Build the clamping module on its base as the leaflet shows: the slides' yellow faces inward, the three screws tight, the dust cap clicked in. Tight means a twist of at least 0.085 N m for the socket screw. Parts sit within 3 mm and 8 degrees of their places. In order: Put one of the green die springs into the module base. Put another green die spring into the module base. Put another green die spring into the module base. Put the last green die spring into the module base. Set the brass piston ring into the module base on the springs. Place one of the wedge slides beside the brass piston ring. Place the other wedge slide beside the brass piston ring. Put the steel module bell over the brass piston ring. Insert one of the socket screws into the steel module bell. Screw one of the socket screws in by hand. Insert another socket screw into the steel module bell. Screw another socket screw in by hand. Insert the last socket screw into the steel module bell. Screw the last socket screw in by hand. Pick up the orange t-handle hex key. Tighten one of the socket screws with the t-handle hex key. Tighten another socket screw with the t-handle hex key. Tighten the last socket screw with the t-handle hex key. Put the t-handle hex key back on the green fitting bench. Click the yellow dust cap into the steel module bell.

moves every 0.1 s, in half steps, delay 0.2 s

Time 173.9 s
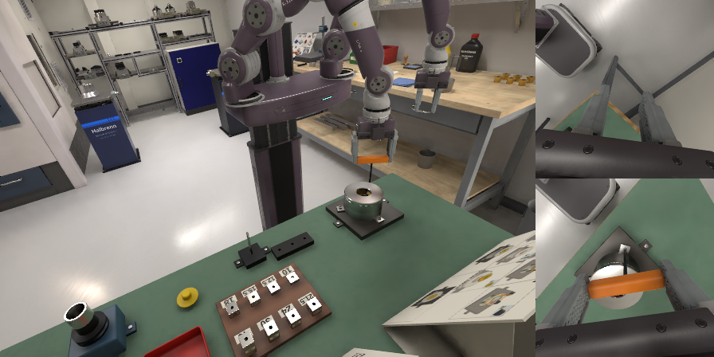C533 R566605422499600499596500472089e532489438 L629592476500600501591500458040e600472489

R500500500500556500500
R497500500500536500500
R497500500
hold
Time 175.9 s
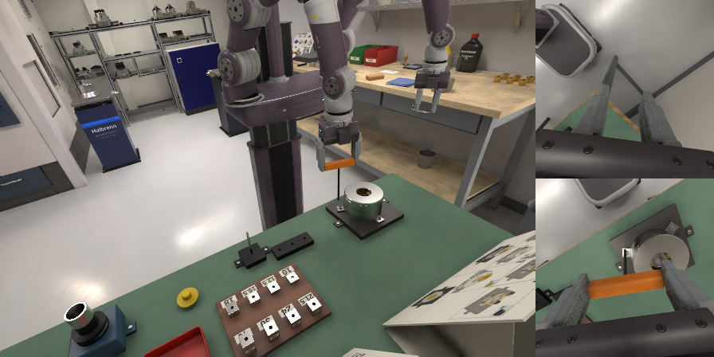C533 R539602410501600500598499520089e516480429 L629592476500600501591500459040e600472489

R498500499500498500500
R497498500
hold
hold
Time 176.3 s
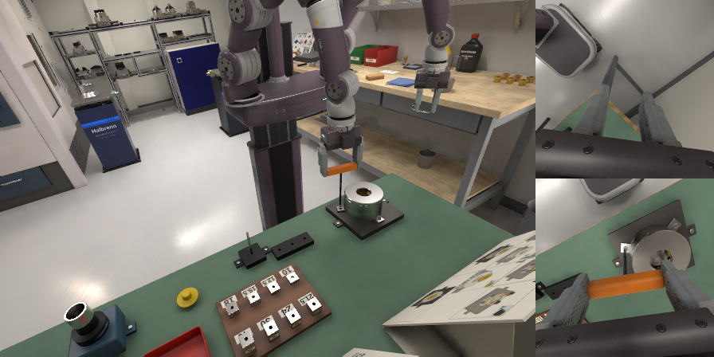C533 R539603409501600500598499522089e516482428 L629592476500600500591500459040e600472489

R500504500
R500508500
R500508500
R499508502498504499500
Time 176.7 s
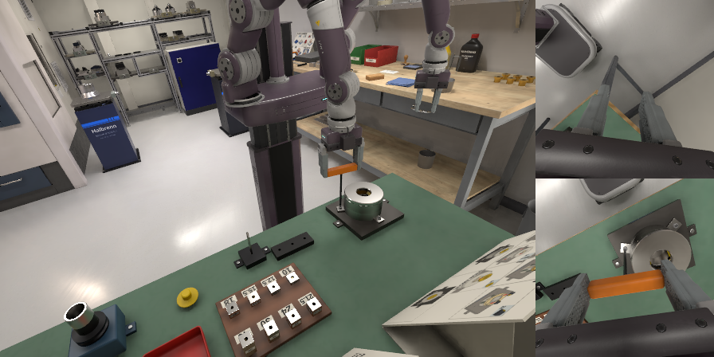C533 R539604409501600500598499522089e517482427 L629592476500600501591500458040e600472489

R499504502498524499500
R500502500498546499500
R500504500501554498500
R500504500501556498500
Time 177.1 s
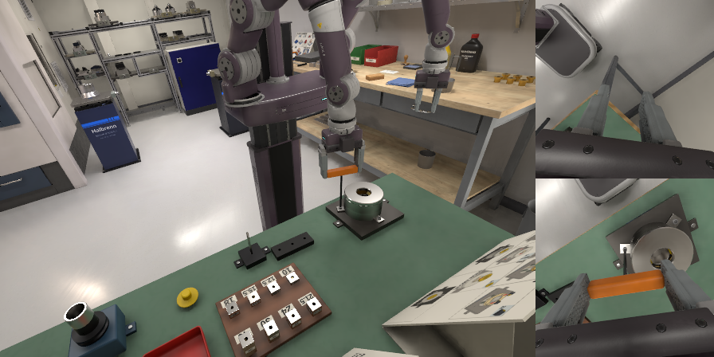C533 R540605409500600499600500499089e518483427 L629592476500600500591500458040e600472489

R500504500500558497500
R500504500500556497500
R501504498500556497500
R501504498500558497500
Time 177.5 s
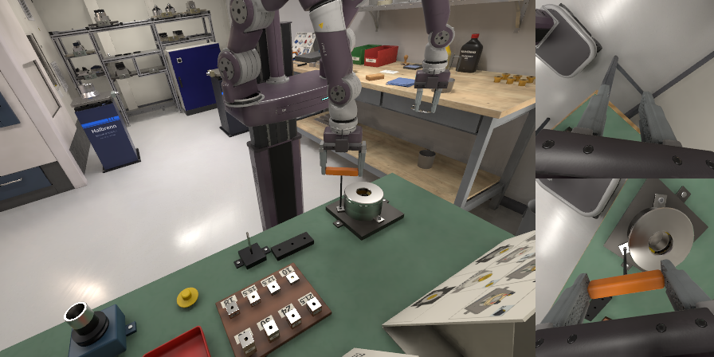C533 R540605409500600499592500462089e518484427 L629592476500600500591500458040e600472489

R501504498500558497500
R501500498501556498500
R500500497500556497500
R500500497500552497500
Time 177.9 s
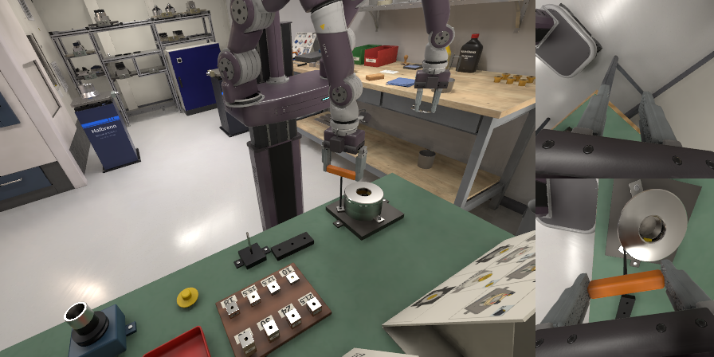C533 R541605408499600499563500423089e519484427 L629592476500600501591500458040e600472489

R498500499498534499500
hold
hold
hold
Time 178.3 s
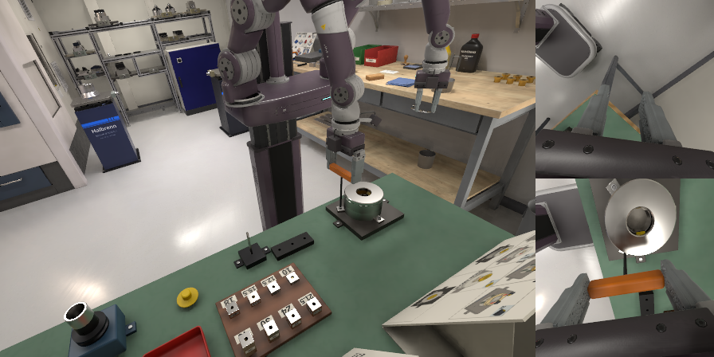C533 R541605408499600499547500412089e519484427 L629592476500600501591500458040e600472489

R498500499500526497500
R500500497498550499500
R500502497497558498500
R497502498497554498500
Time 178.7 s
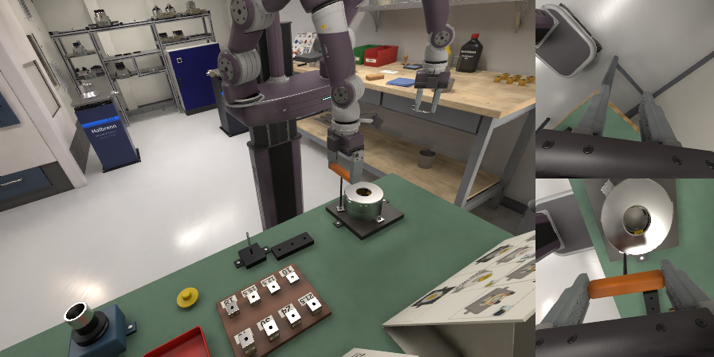C533 R541605408498600500525500403089e519485427 L629592476500600501591500458040e600472489

R497502498498534496500
hold
R498502499498506499500
hold
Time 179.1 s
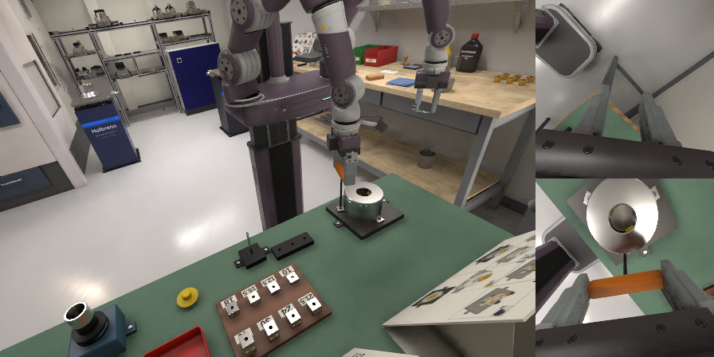C533 R541605408499600500507500400089e519485426 L629592476500600501591500458040e600472489

hold
R497502498497528498500
R497502498497552498500
R498502496498560499500
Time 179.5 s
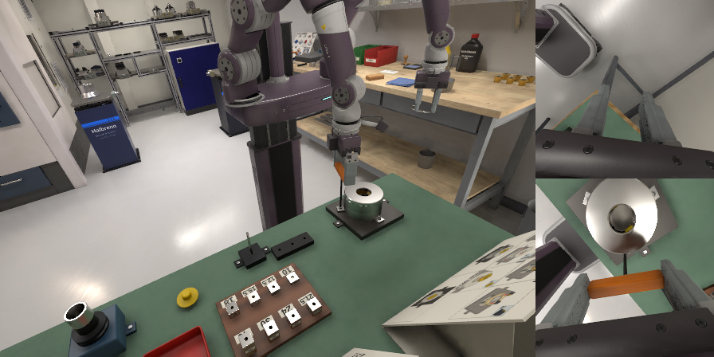C533 R541605408499600500499500400089e519485426 L629592476500600501591500458040e600472489

R498502496498556499500
R497502498497538498500
hold
hold
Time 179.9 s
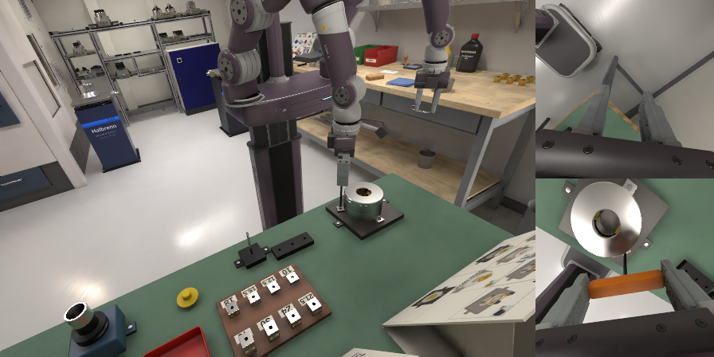C533 R541605407499600500465500406089e519485426 L629592476500600501591500458040e600472489

R497500500497498500500
R496496499497492500500
R493486500498492499500
R490472498
